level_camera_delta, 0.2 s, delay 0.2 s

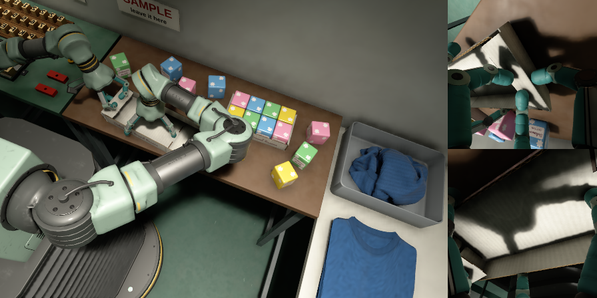R -164 885 523, -11 99 6, 4 7 -100, 142, tips 0 -86 144, 75 45 143, -75 44 143. L -283 867 585, 33 93 -18, -82 38 43, 25, tips 0 21 132, 17 -11 132, -17 -10 132. Base. Camera 907, 8 90 44, 100 -9 0

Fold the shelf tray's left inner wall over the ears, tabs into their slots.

R499508498501499504498t500508503i483489506m508495503 L509522496517500532511t500504500i505498501m494498502 B500500500
